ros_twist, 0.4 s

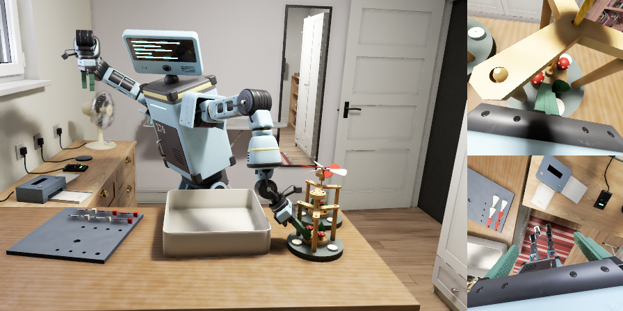R 412 -132 490, 0 0 -100, 0 -100 0, 110. L -56 787 55, -49 48 -72, 70 71 0, 0. Base. Camera 870 1632 666, -56 -78 -27, -82 58 3

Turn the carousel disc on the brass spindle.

right_twist: {linear: {x: 0.000, y: 0.000, z: 0.000}, angular: {x: 0.00, y: 0.00, z: 0.00}}
right_gripper: {position: 0.110}
left_twist: {linear: {x: 0.006, y: -0.001, z: 0.013}, angular: {x: 0.00, y: 0.00, z: 0.00}}
left_gripper: {position: 0.000}
cmd_vel: {linear: {x: 0.000, y: 0.000}, angular: {z: 0.000}}
